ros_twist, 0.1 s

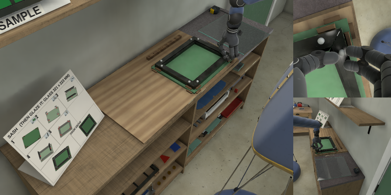R 497 -564 55, 0 0 -100, -87 49 0, 10, tips 0 -18 158, 15 16 159, -15 14 160. Base. Camera 162 823 1124, 37 -58 -73, -84 -54 0

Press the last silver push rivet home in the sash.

twist: {linear: {x: 0.000, y: 0.000, z: 0.000}, angular: {x: 0.00, y: 0.00, z: 0.00}}
gripper: {position: 0.019}
thumb: {thumb_x: 0.000, thumb_y: 0.000, thumb_z: 0.000}
index: {index_x: 0.000, index_y: 0.000, index_z: 0.000}
middle: {middle_x: 0.000, middle_y: 0.000, middle_z: 0.000}
cmd_vel: {linear: {x: 0.000, y: 0.000}, angular: {z: 0.00}}
